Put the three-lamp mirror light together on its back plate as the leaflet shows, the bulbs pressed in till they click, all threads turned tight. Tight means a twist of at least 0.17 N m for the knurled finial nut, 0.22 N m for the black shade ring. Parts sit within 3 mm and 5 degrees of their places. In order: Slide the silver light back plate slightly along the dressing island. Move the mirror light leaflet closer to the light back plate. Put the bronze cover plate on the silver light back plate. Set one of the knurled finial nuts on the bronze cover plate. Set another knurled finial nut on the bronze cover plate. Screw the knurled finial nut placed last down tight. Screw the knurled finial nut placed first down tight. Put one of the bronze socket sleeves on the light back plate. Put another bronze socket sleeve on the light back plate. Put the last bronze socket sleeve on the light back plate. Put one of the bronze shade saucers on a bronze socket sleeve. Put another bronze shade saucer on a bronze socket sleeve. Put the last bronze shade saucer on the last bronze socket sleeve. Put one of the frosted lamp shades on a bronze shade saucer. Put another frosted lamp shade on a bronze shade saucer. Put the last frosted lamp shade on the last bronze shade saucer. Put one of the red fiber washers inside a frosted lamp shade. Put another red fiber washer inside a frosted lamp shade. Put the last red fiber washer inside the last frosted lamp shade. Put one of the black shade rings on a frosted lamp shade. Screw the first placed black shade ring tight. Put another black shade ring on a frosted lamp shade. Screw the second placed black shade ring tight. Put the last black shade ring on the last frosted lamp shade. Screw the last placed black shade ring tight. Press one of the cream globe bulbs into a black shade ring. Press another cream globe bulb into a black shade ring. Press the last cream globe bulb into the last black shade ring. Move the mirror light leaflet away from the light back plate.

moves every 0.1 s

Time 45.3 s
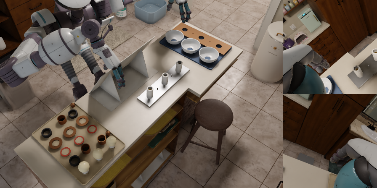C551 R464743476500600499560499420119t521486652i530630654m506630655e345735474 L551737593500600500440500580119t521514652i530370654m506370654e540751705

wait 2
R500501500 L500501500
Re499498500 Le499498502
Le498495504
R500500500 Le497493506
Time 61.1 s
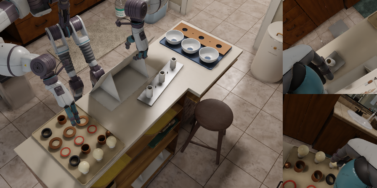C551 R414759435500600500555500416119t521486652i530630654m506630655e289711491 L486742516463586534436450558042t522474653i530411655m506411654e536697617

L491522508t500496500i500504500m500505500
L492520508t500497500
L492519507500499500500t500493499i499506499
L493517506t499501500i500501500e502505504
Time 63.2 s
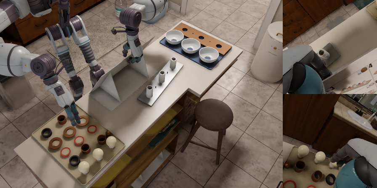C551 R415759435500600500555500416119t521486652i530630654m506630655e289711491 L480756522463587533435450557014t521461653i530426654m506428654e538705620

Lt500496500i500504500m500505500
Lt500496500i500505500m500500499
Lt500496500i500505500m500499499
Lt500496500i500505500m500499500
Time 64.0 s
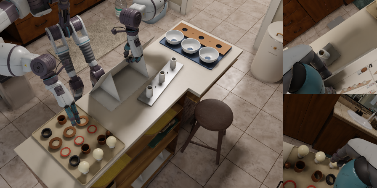C551 R415759435500600500555500416119t521486652i530630654m506630655e289711491 L480756522463587533435450557001t522451653i530431655m506430655e538705620

Lt504469484i499526489m501512494
L500500500t505465482i499526487m501511494
Lt505465483i499527488m501511495
Lt505465483i500526488
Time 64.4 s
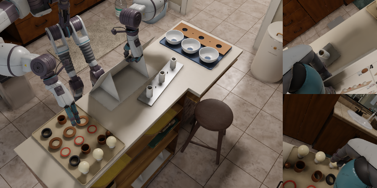C551 R415759435500600500555500416119t521486652i530630654m506630655e289711491 L480756521463587533435450557000t522451652i530434655m506433653e538705620

Lm500510495
hold
hold
L498491501
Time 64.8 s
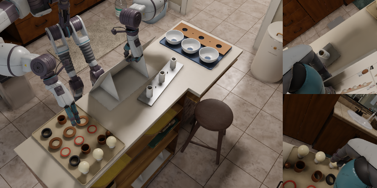C551 R415759435500600500555500416119t521486652i530630654m506630655e289711491 L480756522463587533435450557000t521451652i529435655m506433654e538705620

L497482503
L496475504
L495474504
L494472504e499485500
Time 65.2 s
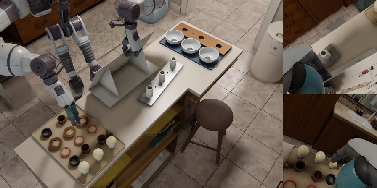C551 R415759435500600500555500416119t521486652i530630654m506630655e289711491 L478747523463587533435450557000t521451652i529435655m506433653e538701621

L495473504e498484499
L496477504e498487499
L497481503i500526487e499489501
L498489502e499496499
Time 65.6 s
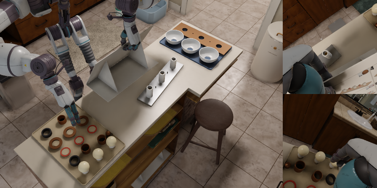C551 R415759435500600500555500416119t521486652i530630654m506630655e289711491 L477738524463587533435450557000t521451652i529435655m506433653e537696621

Le500499500
L500499499
hold
L501497500
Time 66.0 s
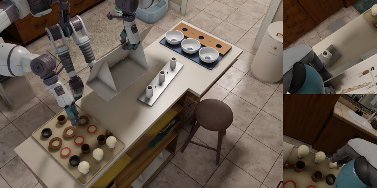C551 R415759435500600500555500416119t521486652i530630654m506630655e289711491 L477737524463587533435450557000t521451652i529435655m506433654e537695620

L503487500
L509475499
L523469496
L538471493500499501500
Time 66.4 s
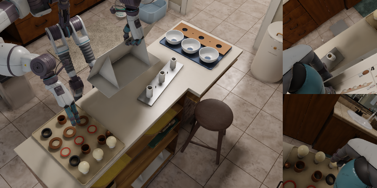C551 R414759435500600500555500416119t521486652i530630654m506630655e289711491 L483728523463587533435450557000t521451652i529435655m506433654e537692621

L550478491500497501500e502492510
L556485491500496500500e502494509
L558492491501496500500e502497508
L557497491501496500500e501500503
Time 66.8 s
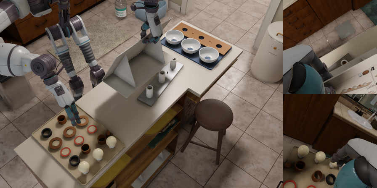C551 R415759435500600500555500416119t521486652i530630654m506630655e289711491 L506723519460586531433449554000t521451652i529435655m506433654e538690624

L556498490500496500500e501502503
L556499490500496499500
L557501490500496499500
L557500490500497499500e497497494
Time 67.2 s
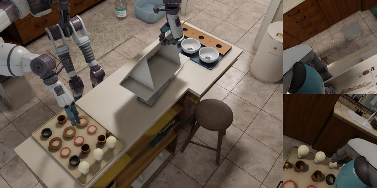C551 R415759435500600500555500416119t521486652i530630654m506630655e289711491 L529722515458586529430449550000t521451652i529435655m506433653e538691624

L557500490500497499500
L557500490499497499500i499527486m501509496
L557504490500496499500
L557506490500496499500
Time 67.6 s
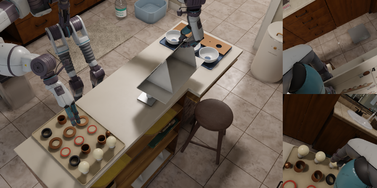C551 R415759435500600500555500416119t521486652i530630654m506630655e289711491 L553723510457586527427449546000t521451652i530435655m506432654e535690618

L555511490500495499500
L553517490500495499500e488502474
L546527491e489506475
Re501499501 L537534493e491512479
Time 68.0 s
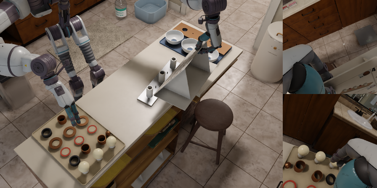C551 R415759435500600500555500416119t521486652i530630654m506630655e289711491 L571729507455586525425449542000t521451652i530435655m506432654e531691607

L522534495e496515489
L510528497e500513499
L502530500e504516504
L500525500e504513507
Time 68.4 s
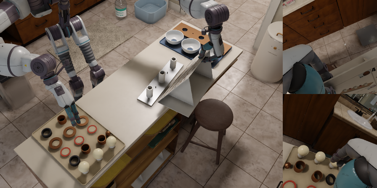C551 R415759435500600500555500416119t521486652i530630654m506630655e289711491 L578743506456586525425449542000t521451652i530435655m506432654e530697605

L500524500e503512505
L500524500e502512504
L499518499
L499512499
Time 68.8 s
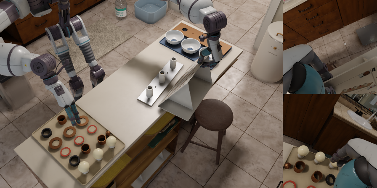C551 R415759435500600500555500416119t521486652i530630654m506630655e289711491 L578752505457586525425450542000t521451652i530435655m506432654e531702606

L500511500
L500510501
hold
hold
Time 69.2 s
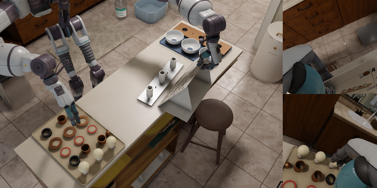C551 R415759435500600500555500416119t521486652i530630654m506630655e289711491 L578756506457586525425450542000t521451652i530435655m506433654e532704606

L500500500499500500500
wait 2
Lt504473489i499521490m500507497
Lt501491497i500507497m500502499
Lt500501500i501500500m500499500
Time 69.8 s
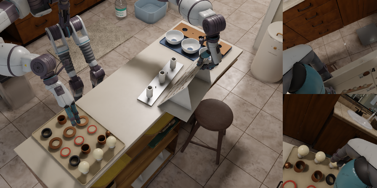C551 R415759435500600500555500416119t521486652i530630654m506630655e289711491 L578756506457587525424450543000t521452653i530434655m506432654e532704607

Li501499500
Lm500499500
L499500500t500500499i500500499m500499500
Lt500502500i500498500m500497500
Lt500507500i500491499m500493500
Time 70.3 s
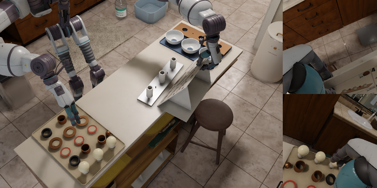C551 R415759435500600500555500416119t521486652i530630654m506630655e289711491 L577756506457587525425450543002t521454652i530432655m506430654e532704607

Lt500510500i499486499m500489500
Lt500511500i499484499m500488500
Lt500511500i500489500m500490500
Lt500507501i500495501
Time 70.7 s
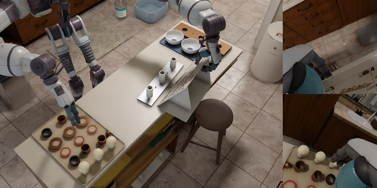C551 R415759435500600500555500416119t521486652i530630654m506630655e289711491 L577756506457587524425450543027t521465653i529417654m506418654e532704607

hold
hold
hold
hold
R509506500499499501500 L506489497
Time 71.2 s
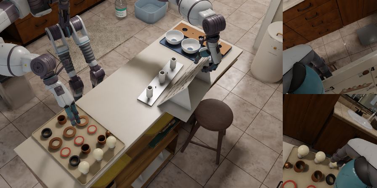C551 R415759435500600500555500416119t521486652i530630654m506630655e289711491 L577756506457587524425450543036t521470654i529414655m506414654e532704607

R519512501498497502500 L512477494
R530520501497494504500 L516468490
R536525499496493504500 L517468492
R541529500496492505500e540506486 L515467501501496498500t501504500i500496500m500496501
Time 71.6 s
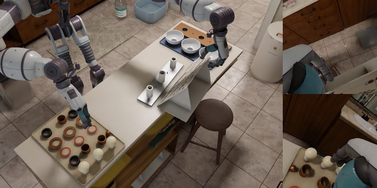C551 R425766435496600496560500420119t521486652i530630654m506630655e299713487 L583745503456586524425450543036t521470654i529414655m506414654e524698595

R541528501496492505500e540506488 L512471514501493496500t501507500i500493500m500493501
R538523503495493504500e537506490 L508479528501490495500t500510500i500490500m500490500
R534519504495494503500 L504488536501489495500t500511500i500489500m500489500e531495557
R530520503496494503500 L500495540501488496500t500512500i500489500m500489500e529498559
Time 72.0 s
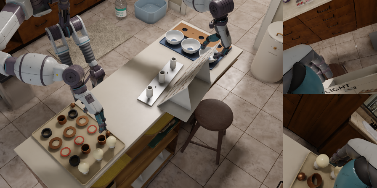C551 R441777435490599490568500427119t521486652i530630654m506630655e315715483 L587736511459589520417454532056t521480654i530403655m506403655e531694608

R532521500496494503500 L498493544501485495500t500512500i500489500m500489500e526497562
R532524499496494503500 L498494549501483494500t500511500i500489500m500489500e523499564
R528521500497495503500 L500498553502482493500t500511500i500489500m500489500e518499562
R521512501498496502500 L503500554502482494500t500511500i500490500m500490500
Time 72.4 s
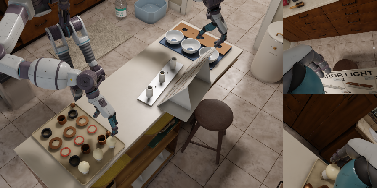C551 R454786434485598484574500433119t521486652i530630654m506630655e328718481 L587734533465593511407464508089t521496654i530387655m506387655e541693634

R511506502 L505507555502482494500t500511500i500490500m500490500
R503503501499499500500 L507513555502483494500t500511500i500490500m500489500
L509518553502484494500t500510499i500490499m500489500
L511524551502484495500t500508498i500492498m500491499
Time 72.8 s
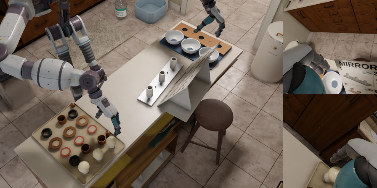C551 R456787435485597483575500434119t521486652i530630654m506630655e331719480 L591740555473596505405474485117t521511653i530373654m506373655e545696655

L513529549502484495500i500496499e501511542
L515530548502485495500m500498500e500510538
L515530547502486495500e499512536
L515532547502486495500e498513534
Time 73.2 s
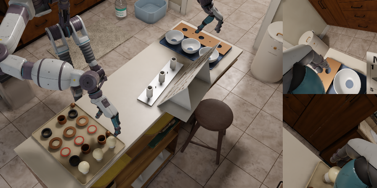C551 R456787435485597483575500434119t521486652i530630654m506630655e331719480 L597752575479598501409481464119t521514652i530370654m506370655e545701672

L515531547502486494500e497512533
L515531546502485494500e496510530
L514533546502485494500
L515531546501486494500
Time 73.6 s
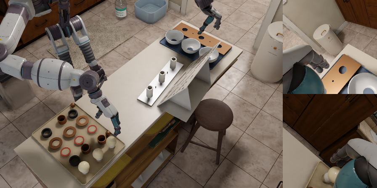C551 R456787435485597483575500434119t521486652i530630654m506630655e331719480 L604765594488599499417490445119t521514652i530371654m506370655e544706685

L515532547501486494500
L514531546501486494500
L513530544502486494500
L513528540502487495500
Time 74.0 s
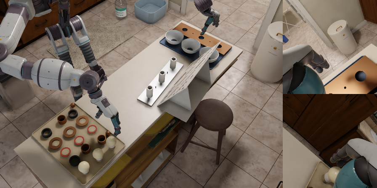C551 R456787435485597483575500434119t521486652i530630654m506630655e331719480 L610778613497600499429497430119t521514652i530371654m506370655e542710695

L510522531501490496500
L507514521501494497500
L503507510501497498500e499498503
L501502503
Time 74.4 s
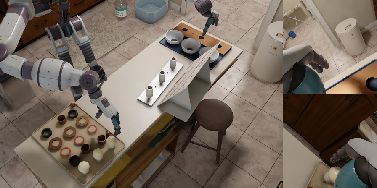C551 R456787435485597483575500434119t521486652i530630654m506630655e331719480 L613783620500600500435500424119t521514652i530371654m506370655e540712699

L500499499500500500500
hold
R500500500 L500500500
hold
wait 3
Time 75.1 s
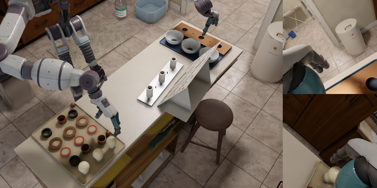C551 R456787435485597483575500434119t521486652i530630654m506630655e331719480 L613783620500600500435500424119t521514652i530371654m506370655e540711699

Li501500500m501500500
Li502500500m502500500
Li503499500m503500500
Li503499500
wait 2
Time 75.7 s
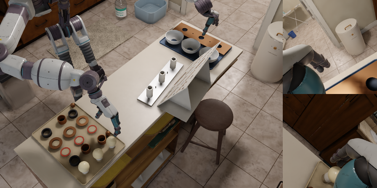C551 R456787435485597483575500434119t521486652i530630654m506630655e331719480 L613783620500600500435500424119t521514652i534370654m509370655e540711699

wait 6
Rm500499500
Ri497500500m500482500
Ri494500500m500450485
Ri493500499m502434457
Ri495500499m503448443
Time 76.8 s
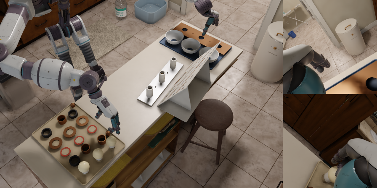C551 R456787435485597483575500434096t521486652i524629653m506578636e331719480 L613783620500600500435500424119t521514652i534370654m509370655e540711699

Rm503477457
hold
Rm500499494
hold
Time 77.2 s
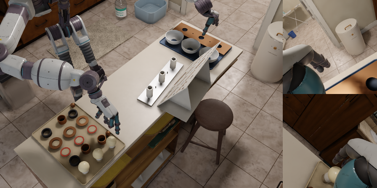C551 R456787435485597483575500434085t521486652i522629653m509554593e331719480 L613783620500600500435500424119t521514652i534370654m509370655e540711699

hold
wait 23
L501513500
L501526500500499500500
L501535500
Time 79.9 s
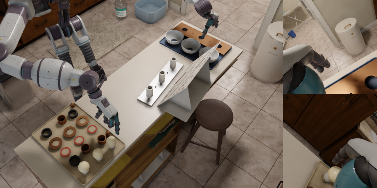C551 R456787435485597483575500434085t521486652i522629653m508554593e331719480 L613788620500600500435500424119t521514652i534370654m509370655e541713698

L502533499
L501531499
L500527500
L499524500e502503494
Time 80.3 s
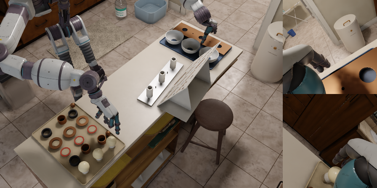C551 R456787435485597483575500434085t521486652i522629653m508554593e331719480 L613800620500600500435500424119t521514652i534370654m509370655e541716696

L500521500
L500512500
L500505501
hold
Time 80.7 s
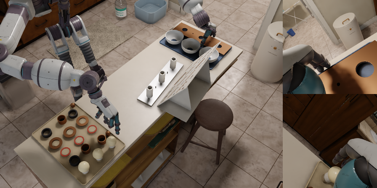C551 R456787434485597483575500434085t521486652i522629653m508554593e331719480 L613807620500600500435500424119t521514652i534370654m509370655e542717695

L500500500
hold
hold
hold
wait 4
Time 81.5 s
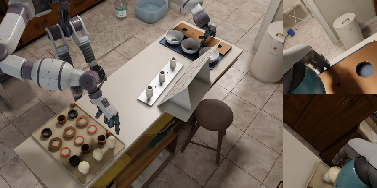C551 R456787435485597483575500434085t521486652i522629653m508554593e331719480 L613807620500600500435500424119t521514652i534370654m509370655e542717694

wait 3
Lt500493502i500502501m500502500
Lt500490502i500505501m500505500
Li500508501m500508500
Li500503500m500505500
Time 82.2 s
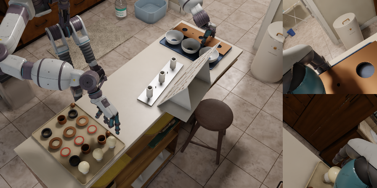C551 R456787435485597483575500434085t521486652i522629653m508554593e331719480 L613807620500600500435500424109t521507653i533377656m509376655e542717694

Lt500501500i500496499m500505500
Lt501497501m501500500
Lt501492501i500498499m500502500
Lt501488502i500503501m500504500
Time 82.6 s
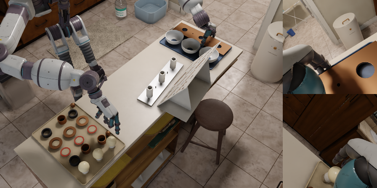C551 R456787435485597483575500434085t521486652i522629653m508554593e331719480 L613807620500600500435500424109t521505653i533375655m509376654e542717694

Lt500489502m500505500
Lt500490501i500504501m500507500
hold
hold
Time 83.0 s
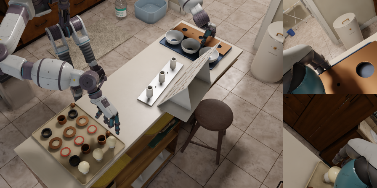C551 R456787435485597483575500434085t521486652i522629653m508554593e331719480 L613807620500600500435500424108t521505653i533376655m509377654e542717694

Li500502501m500507501
hold
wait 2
L503500503
L505500506
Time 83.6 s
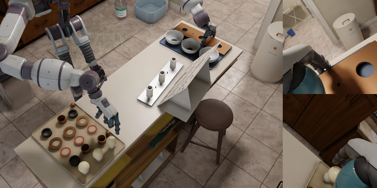C551 R456787434485597483575500434085t521486652i522629653m508554593e331719480 L614807620500600500435500424108t522505653i533376655m509377655e542717694

L507500508
L506500508t499492501m500505500
Lt500497500i500501500m500502500
L501500502t500501500i500499500m500499500
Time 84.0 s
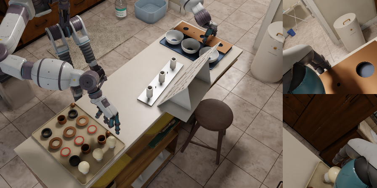C551 R456787435485597483575500434085t521486652i522629653m508554593e331719480 L616807623500600500435500424109t522505653i533376655m509377654e541717696

hold
Lm500499500
Lt500501500i500499499m500499500
Lt500503500i500499500m500497500
Lt500507499i500498499m500495500
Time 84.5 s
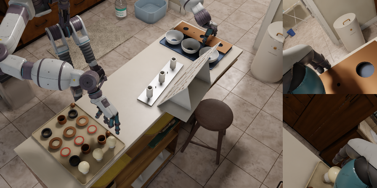C551 R456787435485597483575500434085t521486652i522629653m508554593e331719480 L616807623500600500435500424115t522509653i534374655m509374655e541717696

Lt500506499i500497499
Li500497499m500497500
hold
hold
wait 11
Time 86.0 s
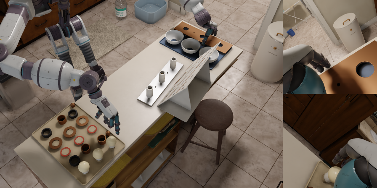C551 R456787435485597483575500434085t521486652i522629653m508554593e331719480 L616807623500600500435500424119t522514652i534371654m509370655e541717696

L494500505
L488501510
L484502513500499500500
L483502513
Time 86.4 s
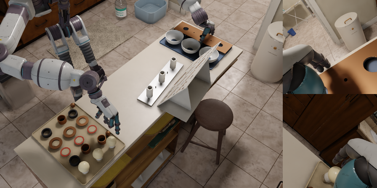C551 R456787435485597483575500434085t521486652i522629653m508554593e331719480 L612807626500600500435500424119t522514652i534371654m509370655e540717700

L484502512
L487502511
L493501506
L497501502
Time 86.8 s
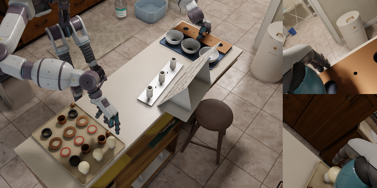C551 R456787435485597483575500434085t521486652i522629653m508554593e331719480 L607808630500600500436500423119t522514652i534371654m509370655e538717706

hold
Lt500497501i500506501m500503500
Lt500494501i500510501m500507500
Lt500491501i500511500m500510500
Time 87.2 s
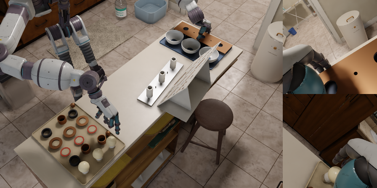C551 R456787435485597483575500434085t521486652i522629653m508554593e331719480 L606808631500600500436500423112t522509653i534378655m509375655e538717706

Lt499490500i500499500m500511500
Lt499498500i500498500m500504500
L500499500t500484503i499510501m500505500
Lt501468503i499519502m500514500
